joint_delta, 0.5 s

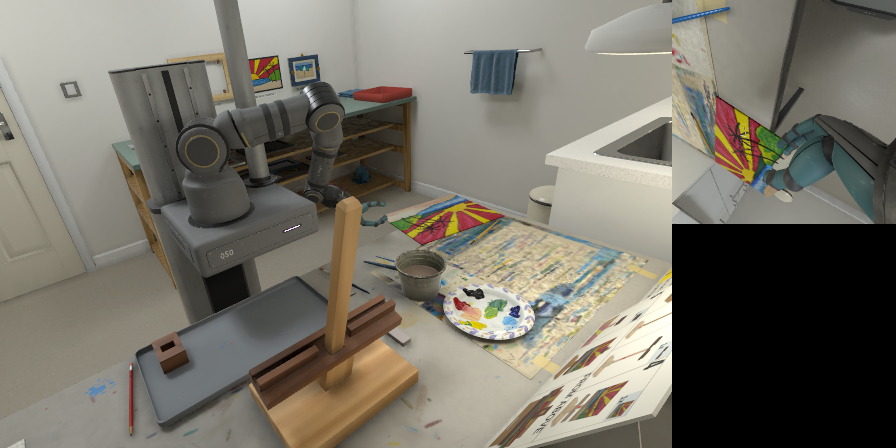R joints -66 75 36 111 32 -73 147, 84 468 53, 49 87 6, 2 6 -100, 32, tips 13 17 105, 18 62 105, 4 62 105. Torso joints 585. Base. Camera 868 -223 551, -75 49 -45, 59 80 -10

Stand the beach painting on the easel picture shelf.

R461594462409463505532499t500501500i500501500m500500500 B500500500
